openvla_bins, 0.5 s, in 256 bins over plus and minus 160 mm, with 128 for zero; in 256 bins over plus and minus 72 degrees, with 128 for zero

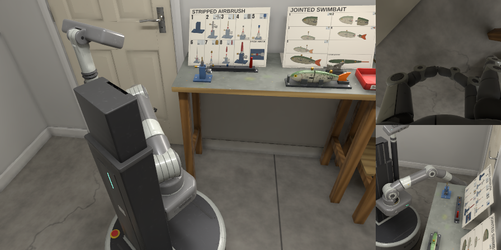R -278 47 1835, 7 79 61, 65 43 -63, 0, tips 0 -14 158, 30 113 167, 0 9 160, -30 106 171. Base. Camera 1471, -7 -79 -62

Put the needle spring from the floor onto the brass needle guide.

125 97 104 128 128 128 0 128 128 128 128 128 128 128 128 128 128 128 128 128 128 128
